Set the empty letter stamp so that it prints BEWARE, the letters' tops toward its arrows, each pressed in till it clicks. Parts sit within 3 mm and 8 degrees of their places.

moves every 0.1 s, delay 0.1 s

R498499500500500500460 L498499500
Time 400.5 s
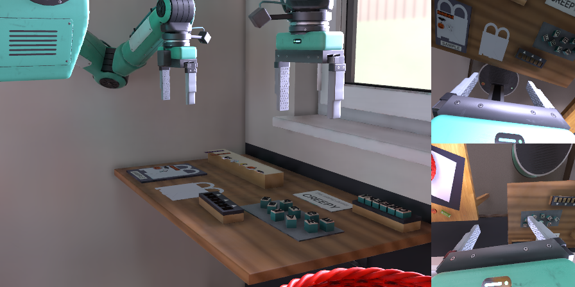C510 R539526466499600499443500582110e498444387 L477532570500600499557499418110e424514637

R498499503500504500460 L496500496498502500500e500497502
R498499507501511499460 L492501489496505501500e502492504
R498500513501520499460 L487503480494508502500e503487507
R498500517500529500469 L482505472491511503500e504485508
R497502521500536500500e511597509 L478508467488513504500e503485508
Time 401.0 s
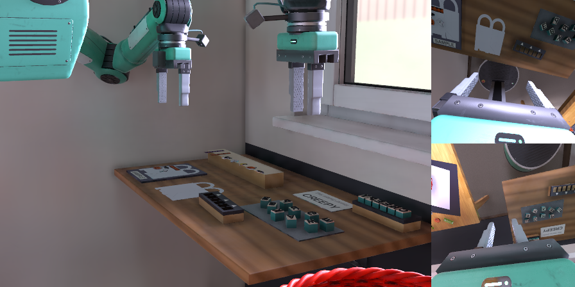C510 R538526470500600500462500593030e500451387 L473533563498600493549495413110e424511638

R497505526500544500500 L474512459485516505500e502490506
R496506534500549500500 L470515454483517505500e499507496
R496509536501552500500e519551535 L469518455482516504500e494524488
R496510535501552500500e519526530 L472518460483514503500
R496512533500552500500e519516528 L479513470487511502500
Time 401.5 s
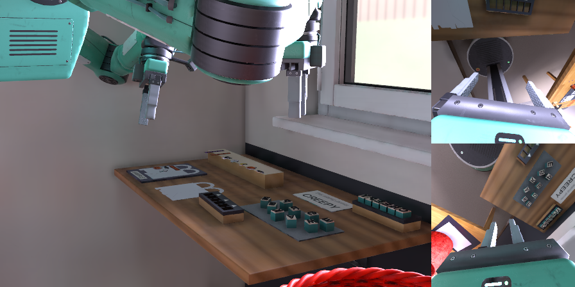C510 R537531486500600500546500589029e508493398 L460541541485593468524472407110e424512638

R496514533500551500500e518515528 L486509479492507502500
R496515533501550500500e515515528 L493505490496503501500
R496516532501550500500e512518528
R496517531501549500500e511517528
R496519531501548500500e508521529
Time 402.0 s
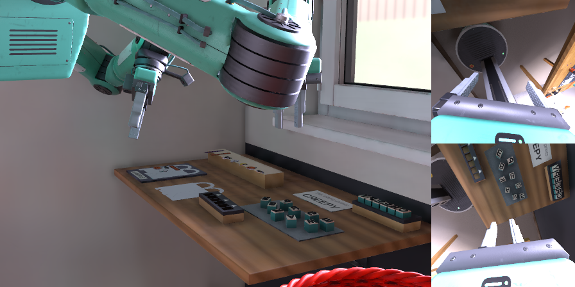C510 R536539503500600500599500515029e516501414 L455544533480589460517462409110e422519634

R497520530501547500500e507517528
R497522529501546500500e505517527
R497523529501544500500
R496524528501543501500
R496525527500543501500
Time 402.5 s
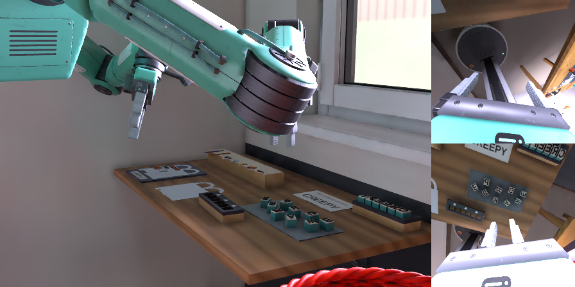C510 R535552520500600500577500436029e519512428 L455544534480589460517462409110e422519634

R497526526500541500500
R497527526500539500500
R497529524500538500500
R497530523500536500500
R497530521501532500500
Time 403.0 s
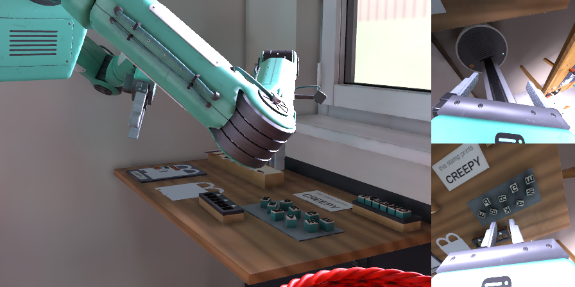C510 R533567533499600499513500401029e514526443 L455544534480589460517462409110e422519634

R498527518501527499500
R498524513500521499500
R498517509500513500500
R499511505500507500500
R499505502
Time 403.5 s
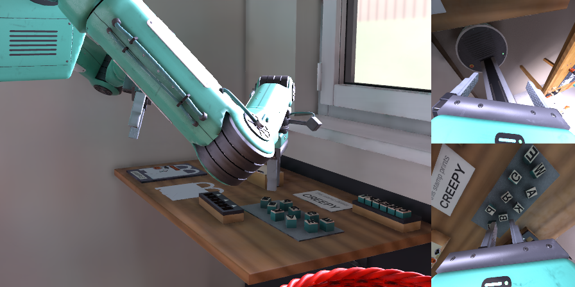C510 R533580541499600500474500403029e508536452 L455544534480589460517462409110e422519634

hold
hold
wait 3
R499497500 L498499500
hold
L498499500
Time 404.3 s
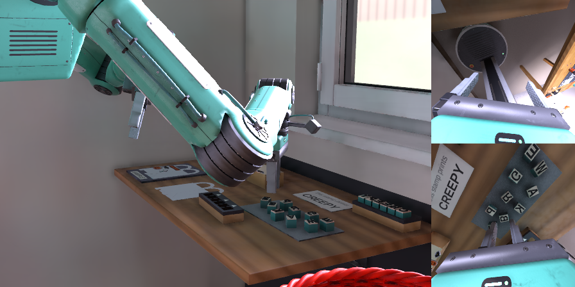C510 R533581541500600500473500404029e507536453 L455544534480589460517462409110e422519634

hold
hold
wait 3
R498512499
R497523498500499500500
R497522498
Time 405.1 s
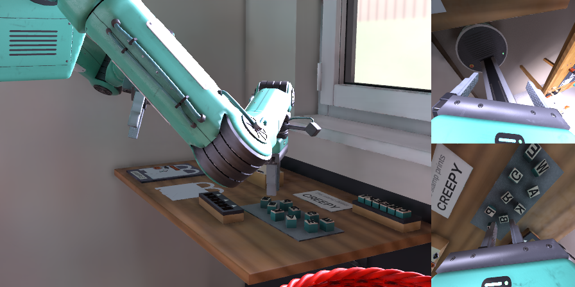C510 R532585540500600500473499404029e507536453 L455544534480589460517462409110e422519634

R499514500
R499508500
R499504500
R499502500
hold
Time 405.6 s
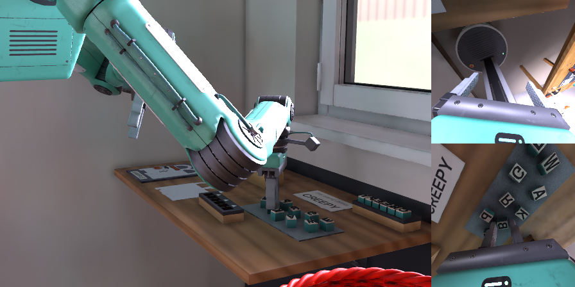C510 R532591540500600500474500404029e505538452 L455544534480589460517462409110e422519634

hold
R499498500500500499471
R499499500
R499499500500500500500
hold
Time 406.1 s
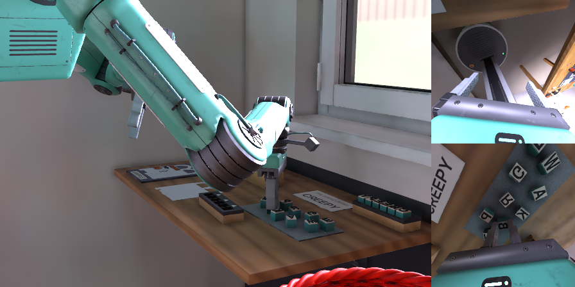C510 R532591540500600500474500404023e505538452 L455544534480589460517462409110e422519634

hold
hold
R499488500
R498476500500499500500e503497501
R495471498500491500500
R491474496500481500500
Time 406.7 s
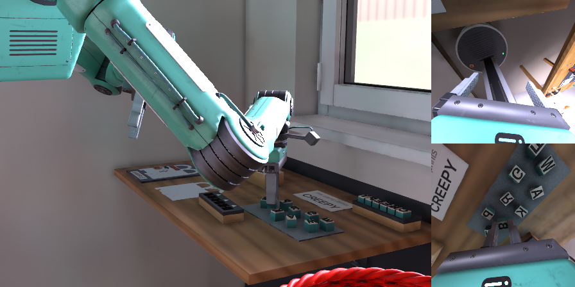C510 R532586540500600500474500403023e506537452 L455544534480589460517462409110e422519634

R486483494500467499500
R481491493500456499500
R478496492499450500500
R477498492499447500500
R477499492500445500500
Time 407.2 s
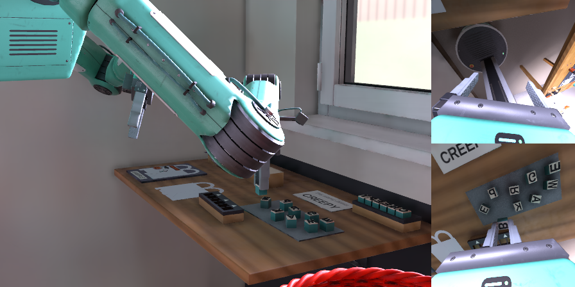C510 R524579537500600500538500407023e511530446 L455544534480589460517462409110e422519634

R477500492500445500500
R477499492500445499500
R477499492500446499500e507489493
R478499492499450500500
R481501493499457500500
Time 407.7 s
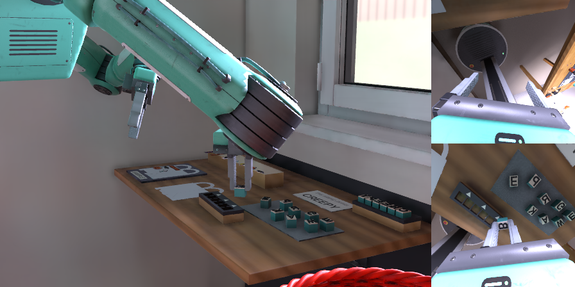C510 R513579533501600500599499484023e517522440 L455544534480589460517462409110e422519634

R486507496500467500500
R490514497500478500500
R495511498500489500500
hold
hold
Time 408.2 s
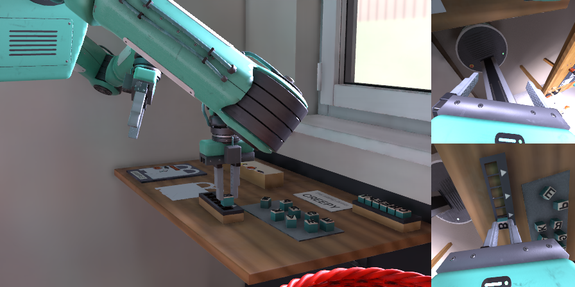C510 R506583530500600500593500537023e518520439 L455544534480589460517462409110e422519634

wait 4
R499500499
R499502498500499500500
R499502499
R499502500
R499504500
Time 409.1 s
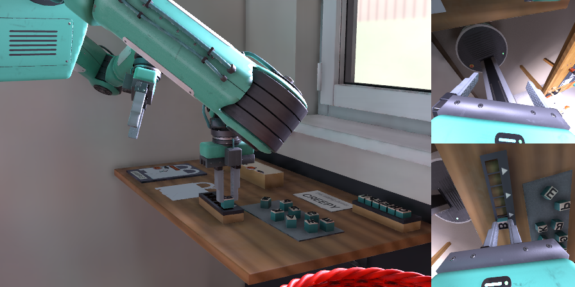C510 R506584529500600500593500538023e518520438 L455544534480589460517462409110e422519634

R499506500
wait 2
R499499500
hold
R499500500
R499502500
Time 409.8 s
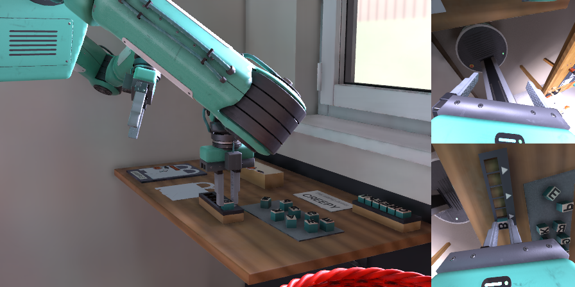C510 R506586530500600500593500538023e517521438 L455544534480589460517462409110e422519634

R499504500
R499504500
R499505500
R499505501
R499507500
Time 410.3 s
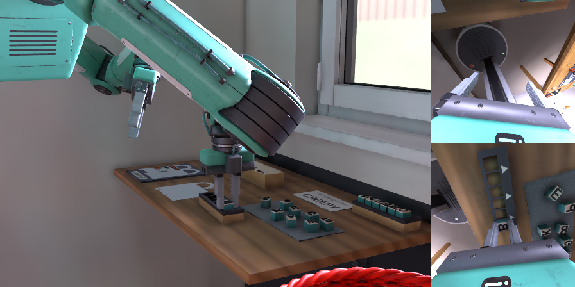C510 R506588529500600500593500538023e517521439 L455544534480589460517462409110e422519634

R499509500
R499512500
R499514500
R499515500 L500499500
R499500500 L500500501
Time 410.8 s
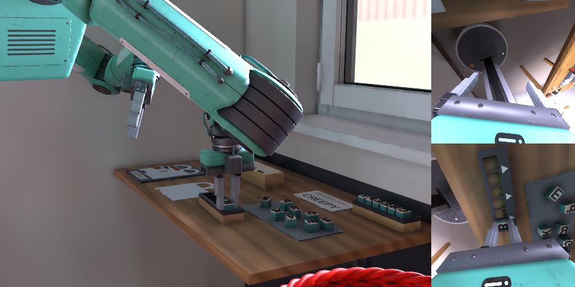C510 R506588529500600500593500538023e517521439 L454544533480589460517462409110e422519634

hold
hold
hold
L498499499
hold
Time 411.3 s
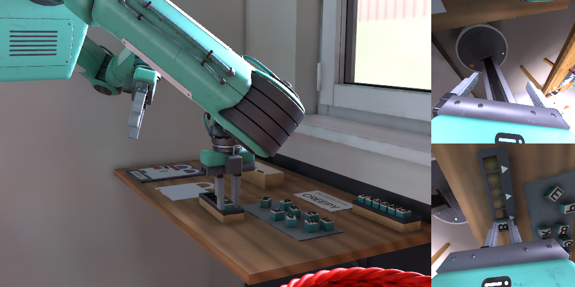C510 R507588530500600500593500538023e517521439 L455544534480589460517462409110e422519634

R498500500500500500511
hold
hold
hold
R499495500
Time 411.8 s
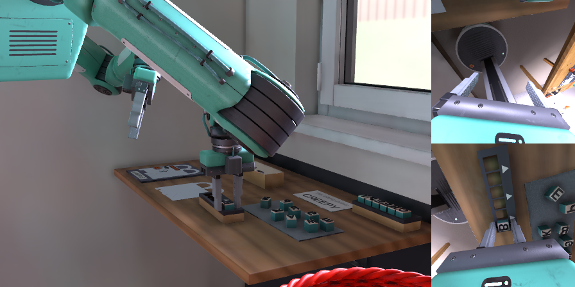C510 R506588529500600500592500538034e517521439 L455544534480589460517462409110e422519634

R499486500
R503482499500504500500
R512486496500511500500
R523491492500521500500
R536496487500532500500
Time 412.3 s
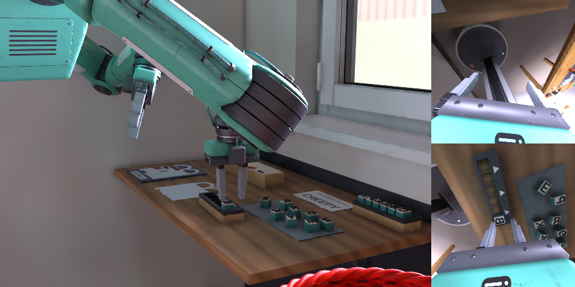C510 R510582528500600500596500527034e518519437 L455544534480589460517462409110e422519634

R546499483500539500500
R551499482500543500500
R553499482500546500500
R553499482500546500500
R551499483500544500500
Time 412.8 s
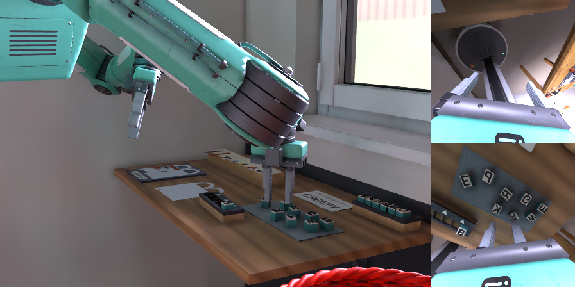C510 R536582519500600500588500452034e517517430 L455544534480589460517462409110e422519634

R546499484500540500500
R537502487500533500500
R526507491500524499500
R515509495500514499500
R506505498500506499500
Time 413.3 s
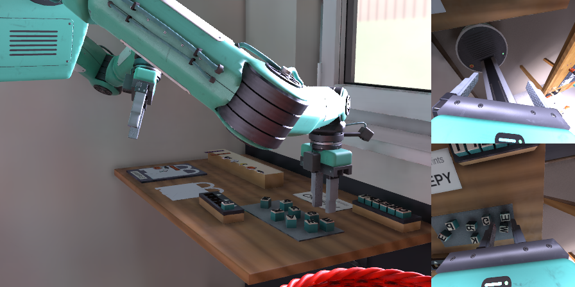C510 R557584512500600500544500410034e517517430 L455544534480589460517462409110e422519634

hold
hold
hold
hold
R499509501
R499517501
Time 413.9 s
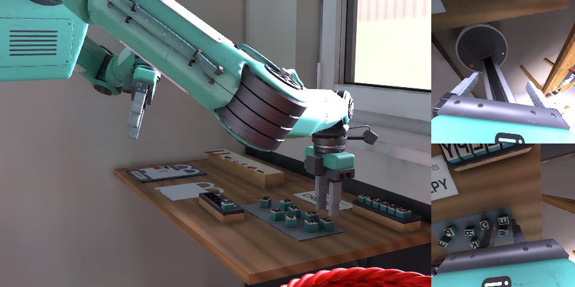C510 R558585512500600500541500409034e516517430 L455544534480589460517462409110e422519634

R499515501
R499507500
R499502500500500500500
hold
hold
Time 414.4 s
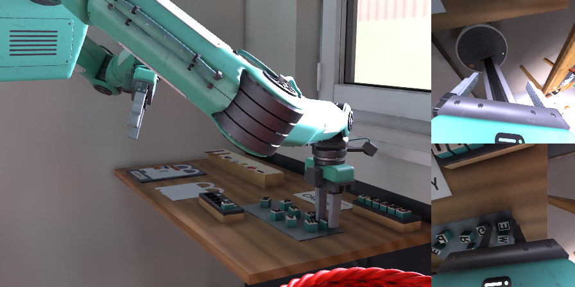C510 R558591512500600500542500409034e515520432 L455544534480589460517462409110e422519634

R498498500500500500466
hold
R499499500
hold
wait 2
R499487500
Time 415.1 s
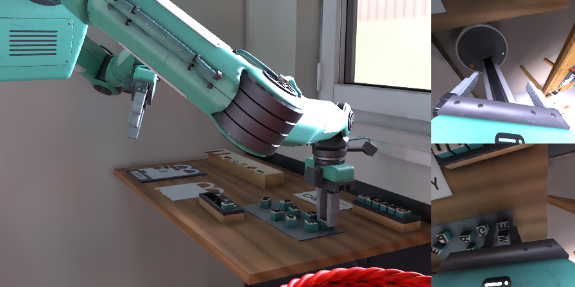C510 R558591512500600500542500409023e515520432 L455544534480589460517462409110e422519634

R497475501500499500500
R489471504500492500500
R479474508500484499500
R465482515500473499500
R453490520500463500500
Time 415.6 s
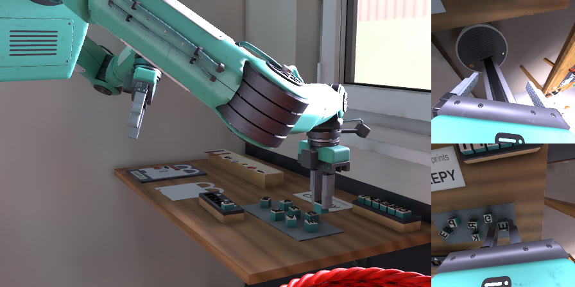C510 R554581514500600500552500415023e517516430 L455544534480589460517462409110e422519634

R446496523499457500500
R444499524499455500500
R442499525500454500500
R443499525500455500500
R448499522500459500500
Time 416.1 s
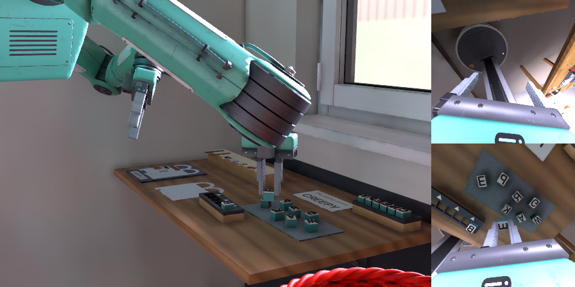C510 R526579526500600500597499477023e518517434 L455544534480589460517462409110e422519634

R454499520500464500500
R465501515500472500500
R477504510500481500500
R488509505500491500500
R495513501
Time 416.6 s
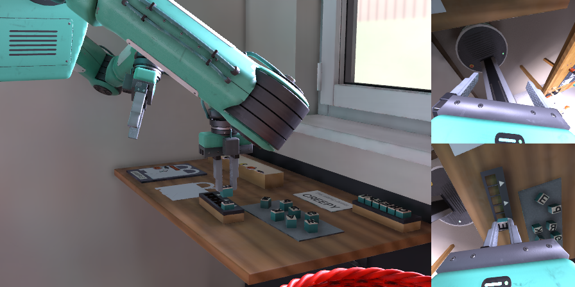C510 R505580535500600500593500536023e519521444 L455544534480589460517462409110e422519634

R499510500
hold
hold
hold
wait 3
R499501499
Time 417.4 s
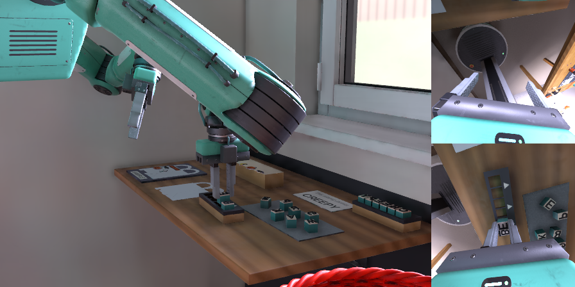C510 R504584536500600500593500538023e518522445 L455544534480589460517462409110e422519634

R500503498
R500505499
R499506500
R498504500
hold
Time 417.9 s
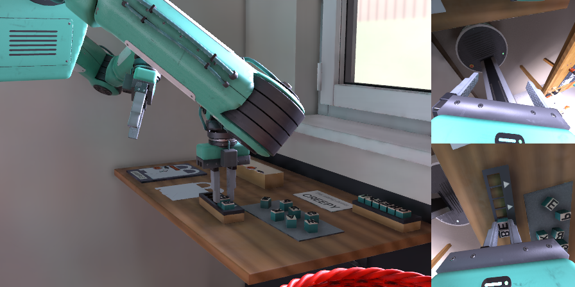C510 R504586535500600500593500537023e518523444 L455544534480589460517462409110e422519634

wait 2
R499500500
R499502500
R499504500
R499506500
R499508500
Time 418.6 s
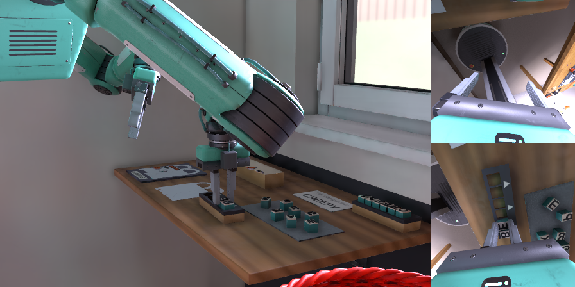C510 R504587535500600500593500537023e518523444 L455544534480589460517462409110e422519634

R499510500
R499513500
R499514500
R499516500
R499500500
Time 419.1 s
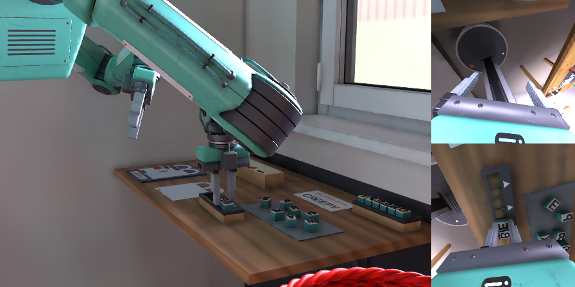C510 R504587535500600500593500537023e517523445 L454544533480589460517462409110e422519634

hold
hold
hold
hold
hold
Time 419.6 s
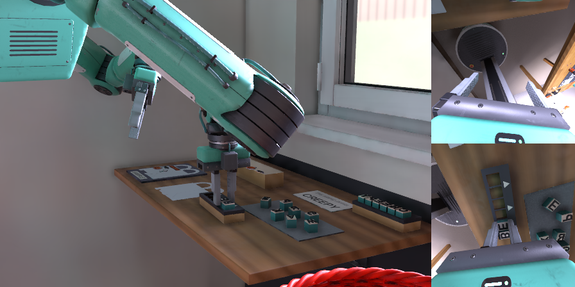C510 R505587535500600500593500537023e518523445 L455544534480589460517462409110e422519634

hold
R498499500500499500511
hold
R499499500500500500500
hold
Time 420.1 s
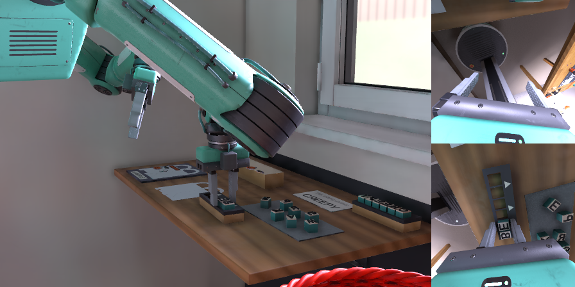C510 R504587535500600500592500538034e517523445 L455544534480589460517462409110e422519634

R500495500
R499488499
R503485497500505500500
R510488493500513500500
R521493488500524500500
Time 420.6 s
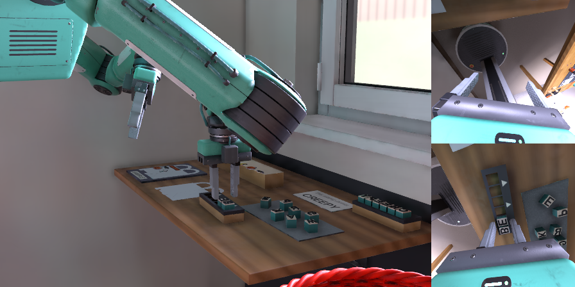C510 R506583534500600500594500533034e518522444 L455544534480589460517462409110e422519634

R533497481500537501500
R541499477500545501500
R545499474500549500500
R546499474500551500500
R546499474500552500500
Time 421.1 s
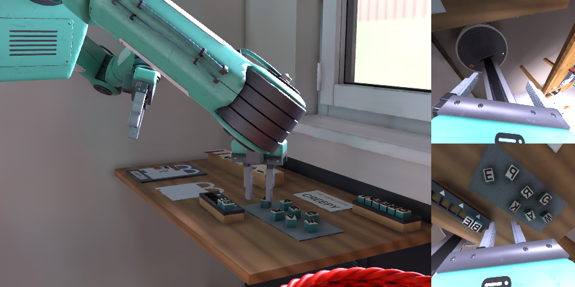C510 R526582523500600500591500458034e516519433 L455544534480589460517462409110e422519634

R544499475500549500500
R539499477500544500500
R531503482500536500500
R522508488500526500500
R512509493500515499500
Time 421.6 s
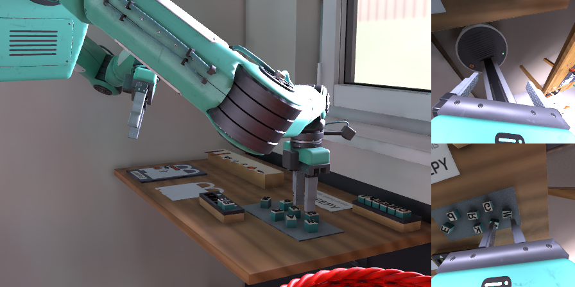C510 R547583512499600500533500406034e514518426 L455544534480589460517462409110e422519634

R504505497500506499500
hold
hold
hold
R499508501
R499517501
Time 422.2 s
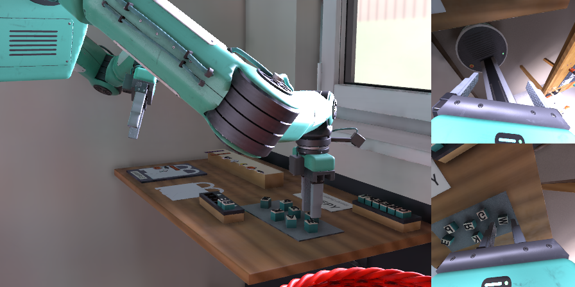C510 R550585510500600500524500403034e513519426 L455544534480589460517462409110e422519634

R499515501500501500500
R500507500
R499502500
hold
hold
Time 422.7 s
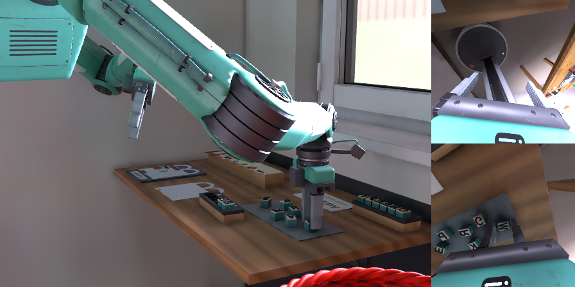C510 R550591510500600500524500403034e512521427 L455544534480589460517462409110e422519634

R498499500500500500466
hold
R499499500
hold
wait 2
R499487500
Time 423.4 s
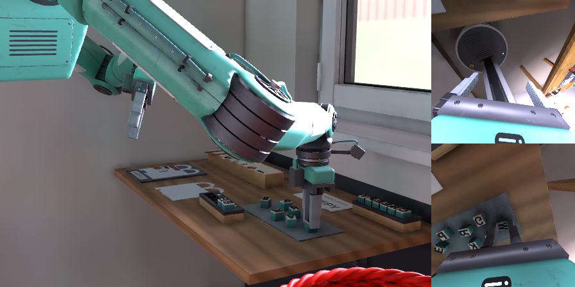C510 R550591510500600500524500403023e512521427 L455544534480589460517462409110e422519634

R497475501500498500500
R491471505500491499500
R482474511499482499500
R469482520499469500500
R458490527500458500500
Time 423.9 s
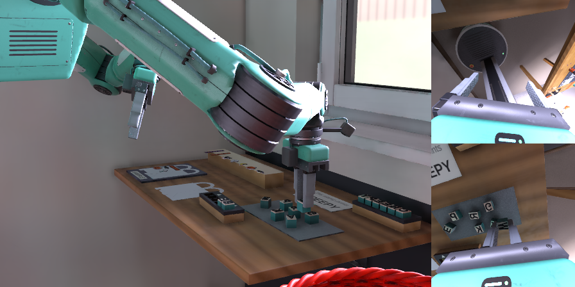C510 R544580514501600500542499409023e514517426 L455544533480589460517462409110e422519634

R452496531500452500500
R450498532500450499500
R449499533500449500500
R451499532499449500500
R455499529499453500500
